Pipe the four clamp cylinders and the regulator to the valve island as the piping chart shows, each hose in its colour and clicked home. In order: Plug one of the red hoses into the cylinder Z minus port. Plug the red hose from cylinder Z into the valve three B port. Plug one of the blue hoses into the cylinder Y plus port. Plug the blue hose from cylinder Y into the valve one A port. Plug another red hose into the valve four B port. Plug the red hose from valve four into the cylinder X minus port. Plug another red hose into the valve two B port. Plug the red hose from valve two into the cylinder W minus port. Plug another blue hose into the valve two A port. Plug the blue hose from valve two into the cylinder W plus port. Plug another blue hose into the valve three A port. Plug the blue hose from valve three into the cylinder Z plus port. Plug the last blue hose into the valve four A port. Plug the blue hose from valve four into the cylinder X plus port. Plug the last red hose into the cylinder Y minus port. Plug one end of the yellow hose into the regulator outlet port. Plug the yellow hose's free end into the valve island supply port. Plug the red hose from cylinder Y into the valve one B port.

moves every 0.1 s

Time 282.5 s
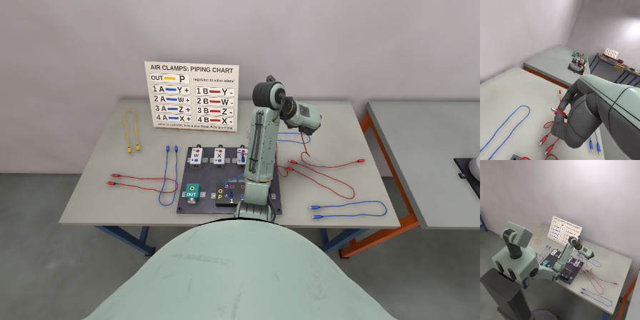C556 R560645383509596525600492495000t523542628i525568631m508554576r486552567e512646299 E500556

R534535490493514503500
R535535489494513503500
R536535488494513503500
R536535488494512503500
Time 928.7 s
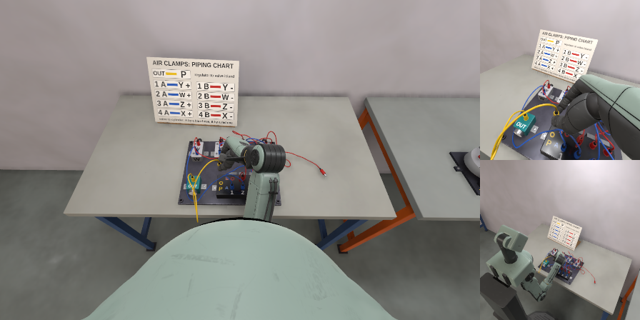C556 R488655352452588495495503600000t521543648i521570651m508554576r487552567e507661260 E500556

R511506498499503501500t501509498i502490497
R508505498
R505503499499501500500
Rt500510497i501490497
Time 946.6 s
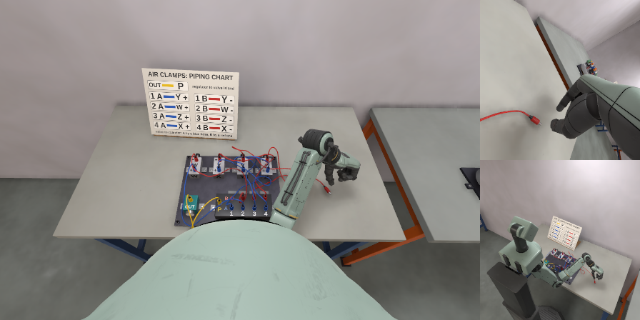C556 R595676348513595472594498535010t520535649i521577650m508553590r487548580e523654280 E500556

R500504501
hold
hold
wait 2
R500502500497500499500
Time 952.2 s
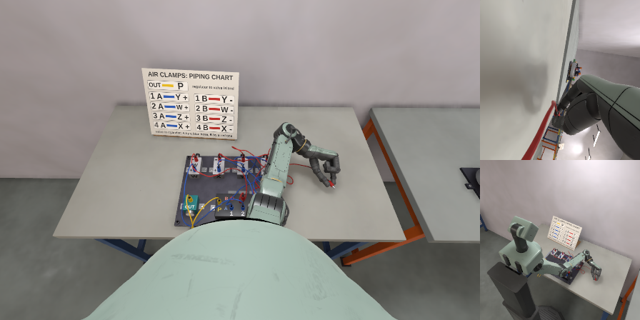C556 R592684351532551420593497535001t519542649i522570651m508554576r487552568e521642303 E500556

R496479504501496499500
R495475505501495500500
R493471506501493499500
R490469507501492499500t502511497i502487496
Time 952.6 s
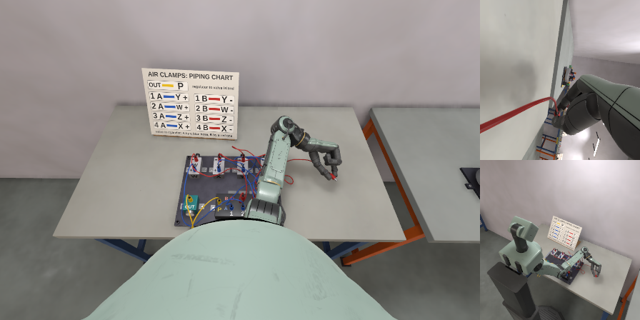C556 R590673354539552424590495544001t519542649i522570651m508554576r487552568e518645299 E500556

R488469508501492499500t502514496i502485495
R486467510501491498500t502516495i502483494
R484467510500491498500t503518494i503481493
R482467511500490498500t503519493i504479492
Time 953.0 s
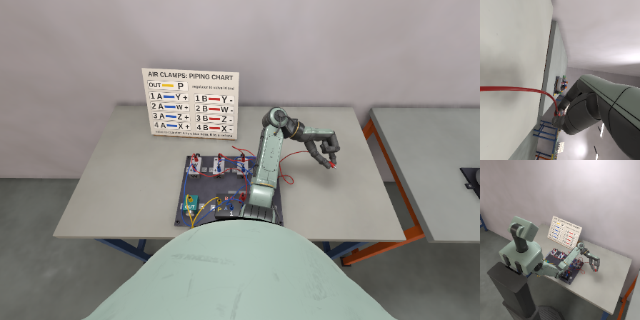C556 R584658358551553432583493556000t520543649i521570651m508554576r487552568e514647297 E500556

R480466512501490498500t503521492i504477491
R479466512501490497500
R478466512501489497500t503520493
R478467511501489498500
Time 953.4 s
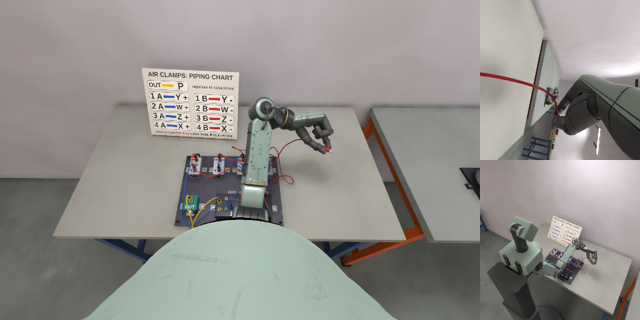C556 R575643364563552442572488569000t520543648i521569651m508554576r487552568e509648296 E500556

R478466511501489498500
R478466512501489497500
R477467511501490498500t503518494i504479492
R476468510501490498500t503520493i504477491
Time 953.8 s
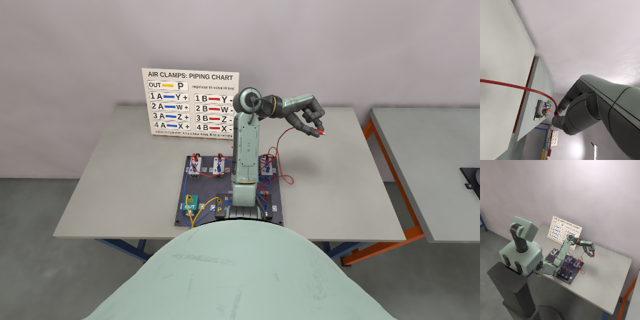C556 R567629369573550454560485579000t520543648i521569651m508554576r487552568e505647298 E500556

R475469510501490498500t502517494i503480493
R473470508501490499500t502519494i503478492
R472470507501491500500t502517494i503480493
R471471507501491500500t502516495i503482494
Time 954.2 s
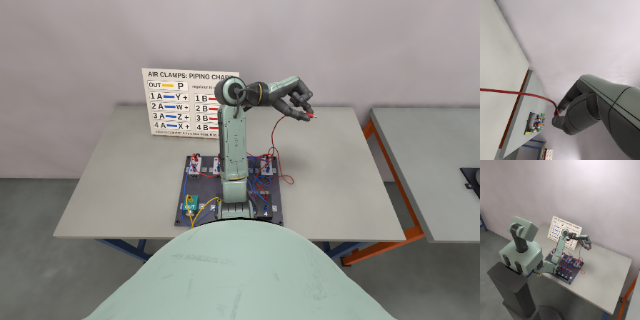C556 R555615374580550467547483587000t519543648i521569651m508554576r487552568e500645301 E500556

R470472506501491500500t502514496i503484495
R469473505501492500500t502512496i502486495
R468473505501492500500t502510497i502488496
R468474505501491501500
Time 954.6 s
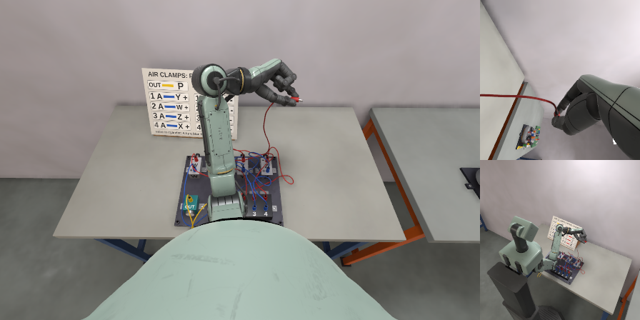C556 R540601377584550481533481593001t520542649i521569651m508554576r487552568e493641306 E500556

R468476504501491501500
R469481504502492502500
R470487503502492502500
R470495502502492503500t501512497i502487496
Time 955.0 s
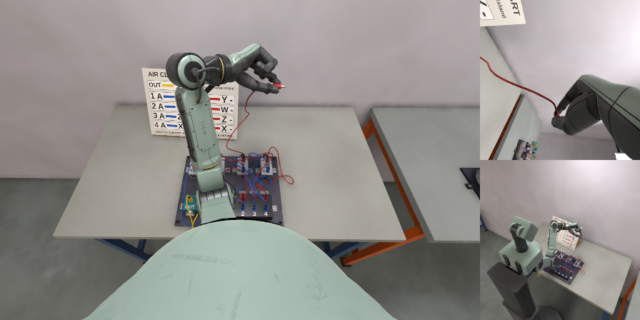C556 R528593379585552492522479595001t520542649i521570651m508554576r487552568e485637309 E500556

R471502501502492504500t501511497i502488496
R472509500502493505500
R473516499502493506500
R476522498503493508500
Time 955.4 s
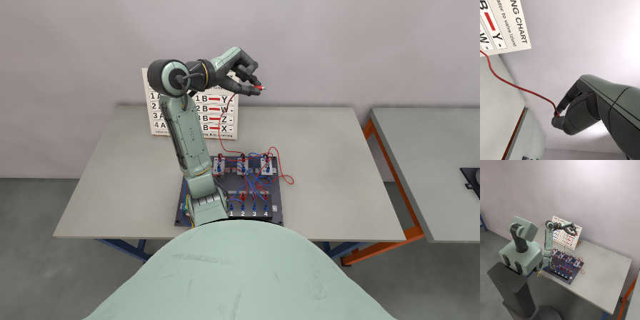C556 R513597380581559505511477597001t520542649i522570651m508554576r487552568e481639305 E500556

R479526497502493510500
R483527496502493512500t502513496i502486496
R485527495501493514500i502488496
R488527494500493516500t501514495i502485495
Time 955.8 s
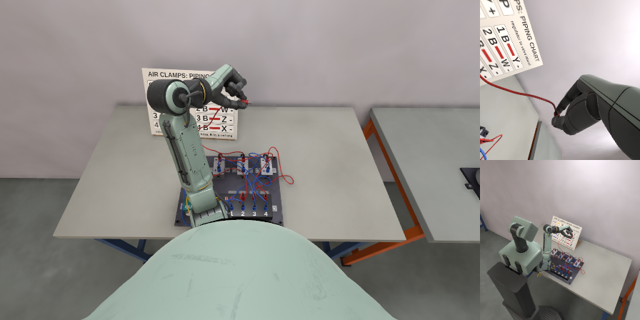C556 R504609379568572515504475597001t520542649i521570651m508554576r487552568e483645297 E500556

R491527493500493518500t502516495i503483494
R494527493500493519500t502518494i503481493
R496526493500493520500t503520493i504479492
R497525492499493520500t503522492i504477491
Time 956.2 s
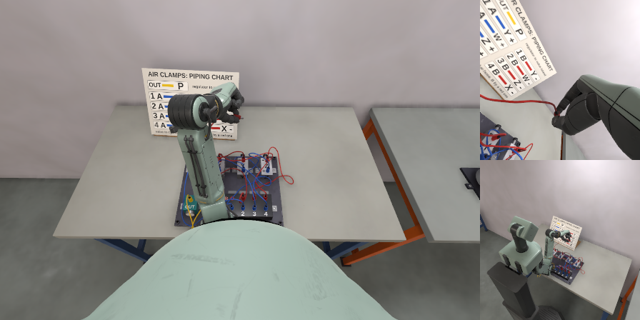C556 R499622376543587522500476597000t520543648i521569651m508554576r487552568e490650290 E500556

R497525490498493520500
R497525488497493520500
R497524486496493520500t503521493
R497524484495493520500
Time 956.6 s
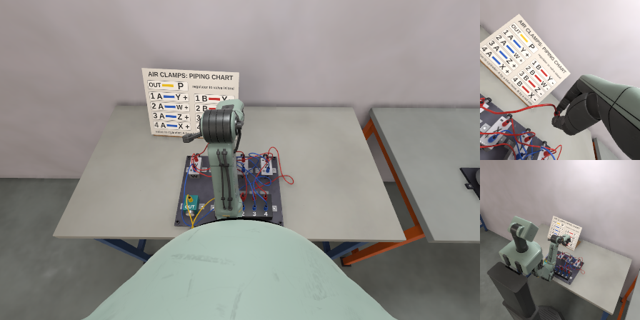C556 R496632372517596522497479598000t520543648i522569651m508554576r487552568e499655282 E500556

R497524483495493520500
R498522482494494519500
R499521480493494518500
R500521480493493517500
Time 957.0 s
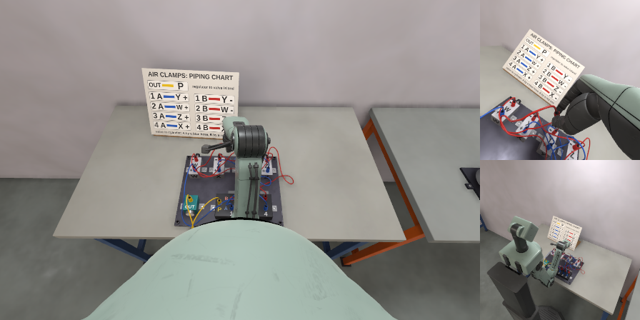C556 R494642363487598513492486599000t520543648i522569651m508554576r487552568e506658271 E500556

R502520480493493516500
R505519481493493513500
R507518482493493511500
R508516483494494510500
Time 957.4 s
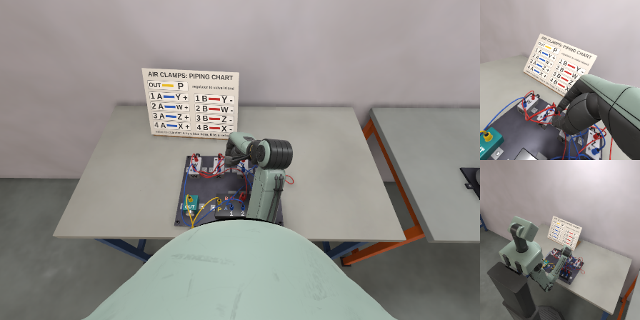C556 R494652353462593499483494598000t520543648i522569651m508554576r487552568e509660263 E500556

R510514484494494508500
R511512486495494505500
R510509489496494504500
R508507491496496503500
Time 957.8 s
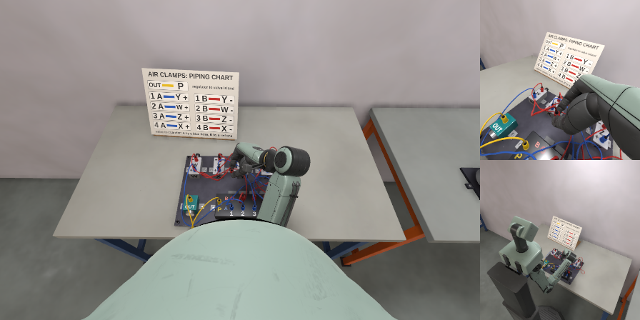C556 R498657346454588489474499597000t520543648i522569651m508554576r487552568e510661261 E500556

R507506493497497502500t502515495i503484494
R505504495498497501500t501510497i501489497r500500499
R503502497
R502501498499499500500
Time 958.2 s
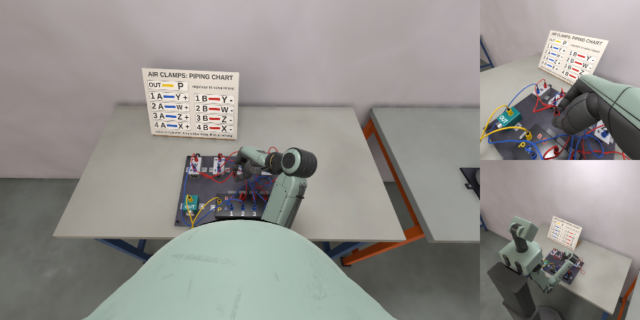C556 R500659344453587484470501596000t520543648i521570651m508554576r487552567e511661261 E500556

Ri502488496
hold
hold
hold
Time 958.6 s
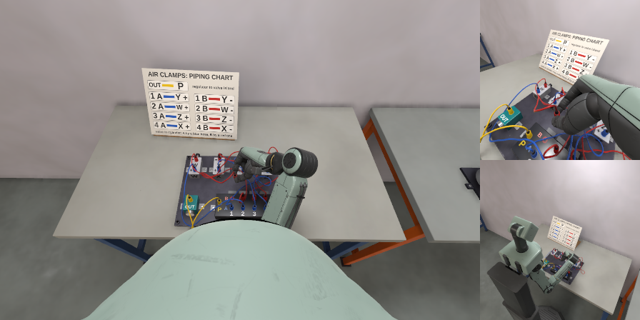C556 R501659343453586483470502595001t520543648i521570651m508554576r487552567e511660261 E500556

R497503499
R493506496500500501500
R489510493500499503500
R487514491499498503500
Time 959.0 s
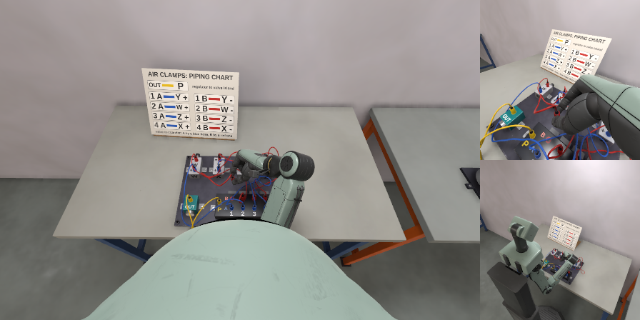C556 R498662341451585483469501595001t520543648i521570651m508554576r487552567e509661258 E500556

R487516491499498503500
R489517492500498503500
R494519495500497502500
R498520498500497501500
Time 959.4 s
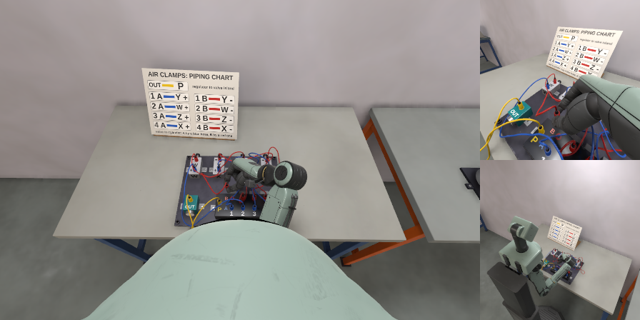C556 R493670338448583480465501594001t520543648i521570651m508554576r487552567e507662252 E500556

R500519500500497500500t501512497i502487496r500500501
R501518500500497500500t502514496i503485495
R503515498500497500500t502516495i503483494
R505510496t501514495i502485495
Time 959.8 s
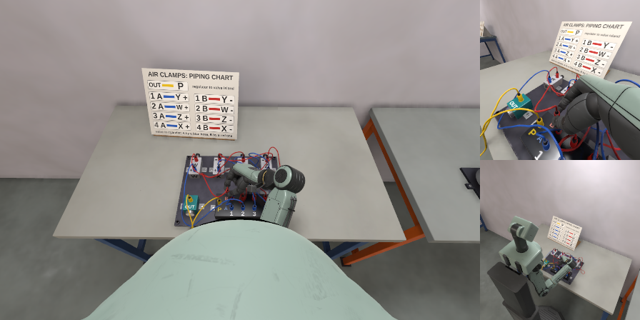C556 R494677338449583477461501592000t520543649i522570651m508554576r487552568e506662250 E500556

R507505495t501510497
R508502494t501509497i502487496
R506501495
R504500497
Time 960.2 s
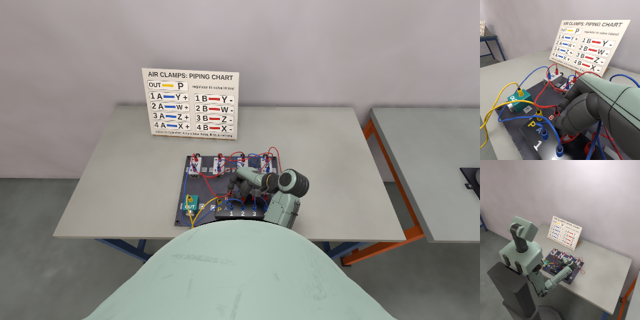C556 R496679336449583478461501592001t519542649i521570651m508554576r487552568e506662249 E500556

hold
R501500500
hold
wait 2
R500500499502499500500
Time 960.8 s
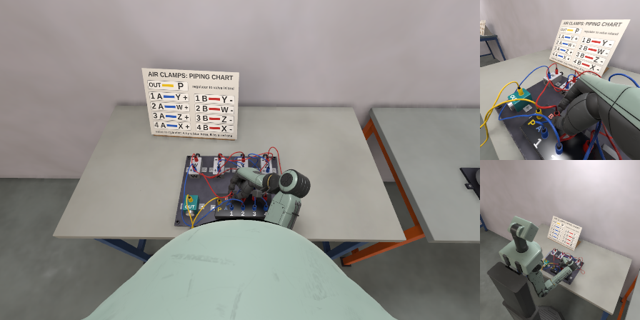C556 R497679335449583477461501592001t519542649i522569651m508554576r487552568e506662249 E500556

R501501499504499500500
R501502499
R500503499501500501500
R500503500
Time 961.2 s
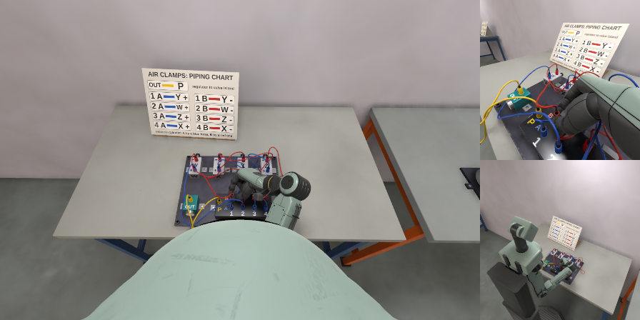C556 R497680335449584480460498592001t519542649i522569651m508554576r487552568e505662248 E500556

R500504500500500500500t501511497i502486496
Rt501513497i503484495
R500504500t501515496i503482494
Rt501517495i503480493
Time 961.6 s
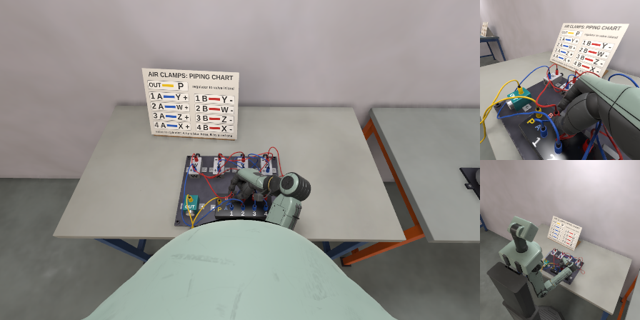C556 R497680335449584481460497592001t520541649i523568651m508554576r487552568e505662248 E500556

Rt501520493i502478492
Rt501523492i503477491
hold
hold
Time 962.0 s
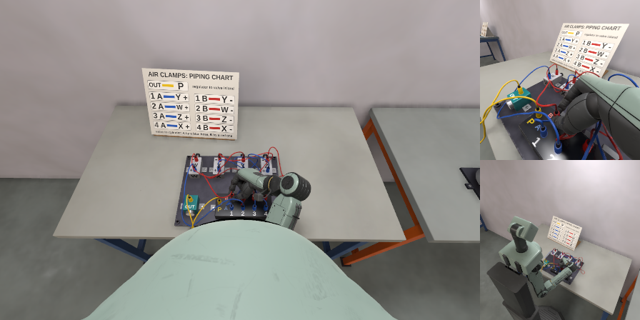C556 R497680335449584481460497592000t520542649i522568651m508554576r487552568e505662248 E500556

R499500500
R499496499
R500496500
Rt502517495i503482494
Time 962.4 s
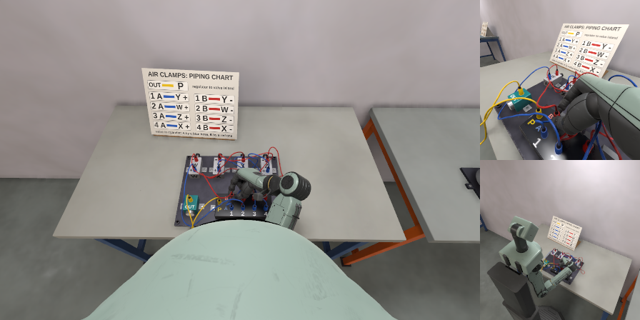C556 R497679335449584480460497592000t518542649i522568651m508554576r487552568e505662248 E500556

Rt502511497i502487496r500500499
hold
Rt502512497
hold
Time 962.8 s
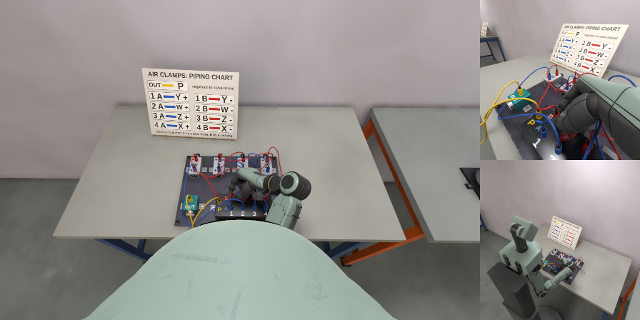C556 R497679335449584480460497592001t519541649i522568651m508554576r487552567e505662248 E500556

hold
R500501500498500500500
R500501500496500501500
R500502500496500501500
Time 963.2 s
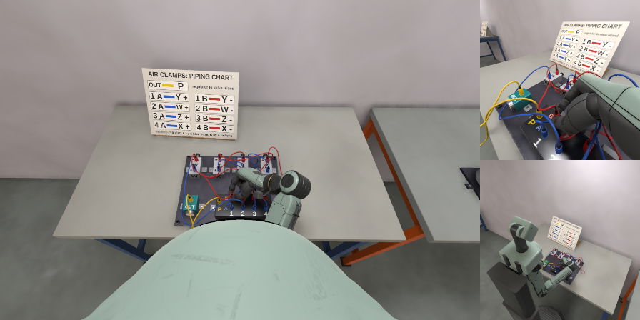C556 R497679335449583478460500592001t519541649i522568651m508554576r487552567e506662249 E500556

R500503501497500501500
R500503501
R500502500499500500500
R500503499t501514496i502486495r500500501
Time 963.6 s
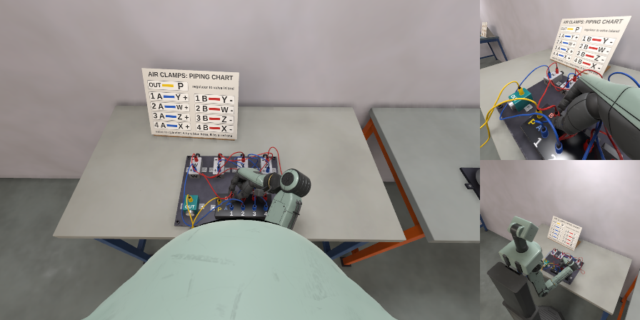C556 R497680335448582475460502592001t519541649i522568651m508554576r487552567e506662250 E500556

R500504500t502516495i503484494
R500504500t502518494i503482493
Rt502520494i503480493
Rt502522493i503478492
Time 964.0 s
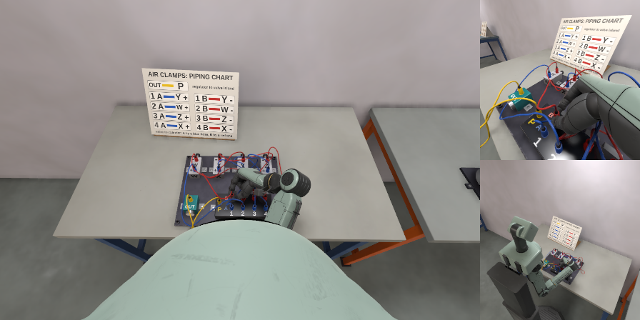C556 R497680335448582475460502592001t520541649i522568651m508554576r487552568e506662250 E500556

Rt502524492i504476491
hold
Rt502523492i501476490
Rt504520493i494481492
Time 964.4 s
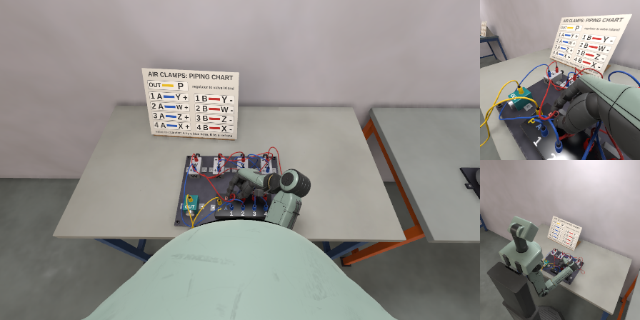C556 R497681335448582475460503592000t514546648i534564651m508554576r487552568e506662250 E500556

Rt507520493i492481491
R500501500t509518494
Ri498478491
hold
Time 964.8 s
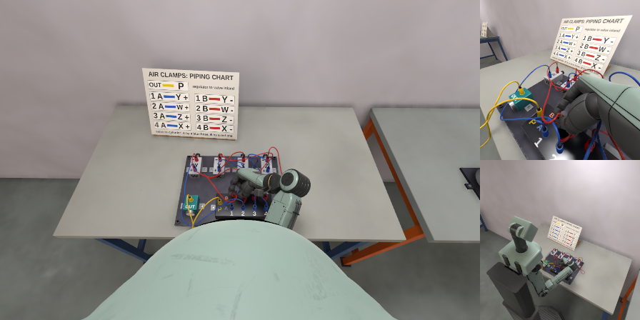C556 R497680335448582475460502592000t507545647i524565651m508554576r487552568e506662250 E500556

hold
R502505500
R502506500
R502507501
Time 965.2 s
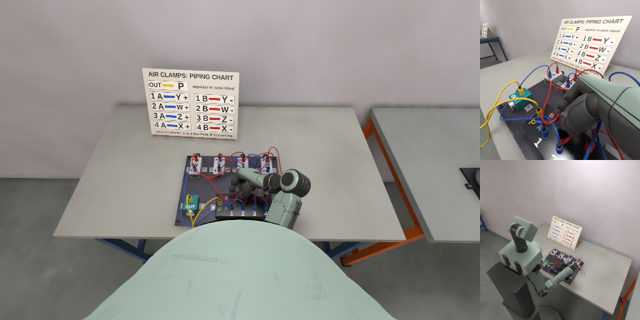C556 R497680335448582475460502592000t506544647i524563650m508554576r487552568e507662250 E500556

R502508501
R502509501
R502510500
hold
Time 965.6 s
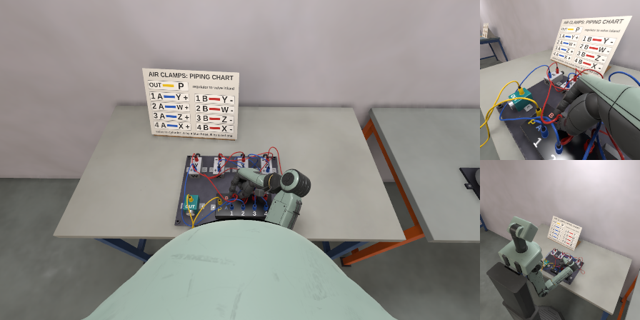C556 R497681336447582476460501591000t506542647i524562650m508554576r487552568e507662251 E500556

hold
hold
hold
hold
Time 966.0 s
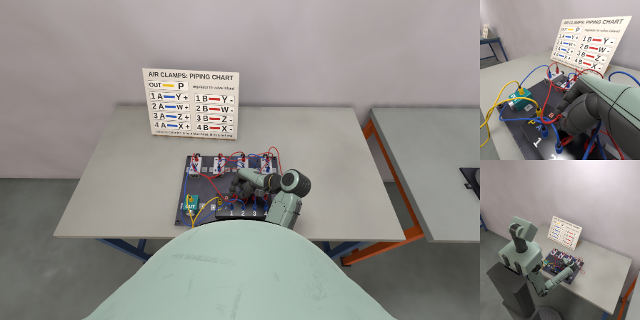C556 R497681336447581476460501591000t506542647i524561650m508554576r487552568e507662251 E500556

R501508501
R501507501
R501506500
R501505500
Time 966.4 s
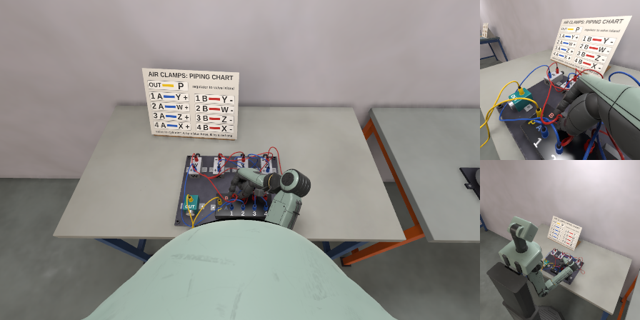C556 R497680335448582475460502592000t506543647i524562650m508554576r487552568e507662251 E500556

R501504500
R501502500
R501501500
R501501500
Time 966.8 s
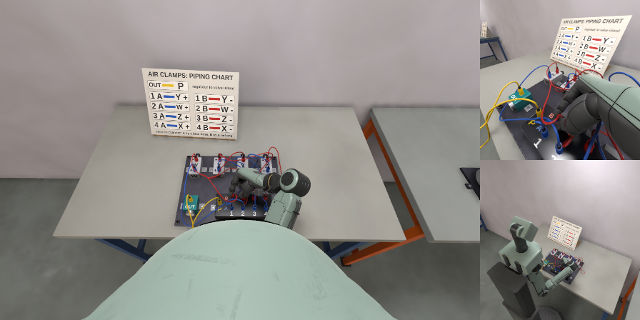C556 R497680335448582475460502592000t506543647i524562650m508554576r487552568e506662250 E500556

R501501499
R501501499
hold
hold
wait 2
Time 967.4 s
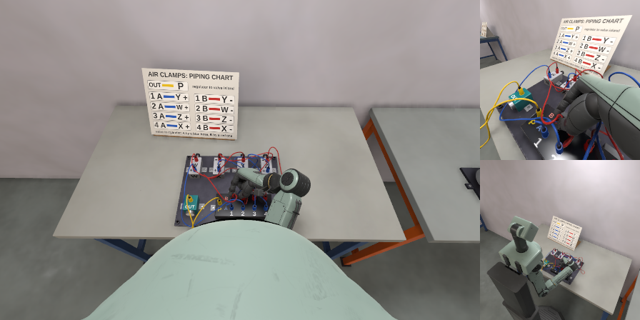C556 R497680335448582475460502592000t506543647i523562650m508554576r487552568e506662250 E500556

hold
hold
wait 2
R501499500
R501497500
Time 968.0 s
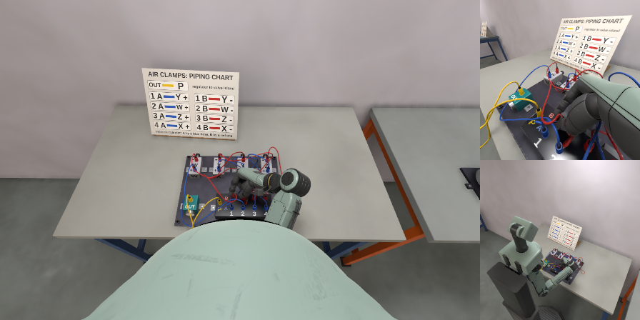C556 R497680335448582475460503592000t506543647i523562650m508554576r487552568e506662250 E500556

R500496500t514520495i502483493
R500495500t514514497i501489496r500500499
R500495500t514512498i501491497
R500496500t513513498
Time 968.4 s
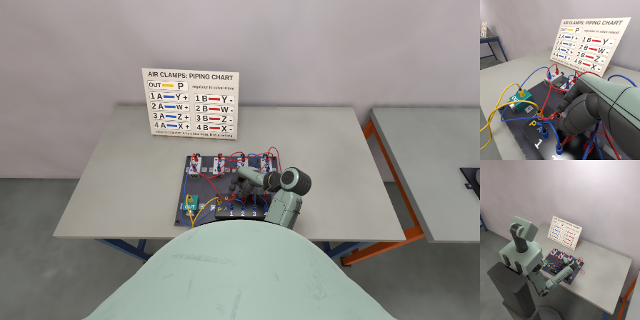C556 R497678335448582475460503592000t511541649i522566651m508554576r487552567e507662251 E500556

hold
hold
hold
R500501500499500499500
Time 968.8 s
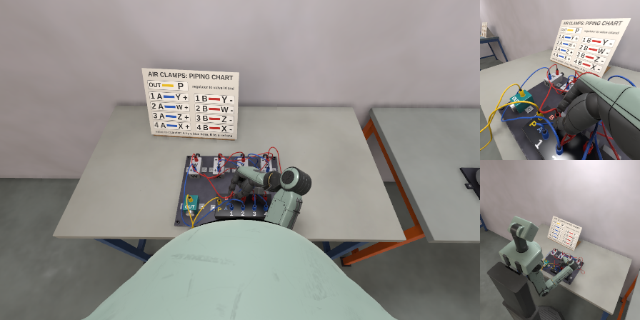C556 R497677335448582475460503592001t514540649i522566651m508554576r487552567e507662251 E500556

R500502500497501499500
R499502501496501498500
R499502501495501497500
R499502501495501497500
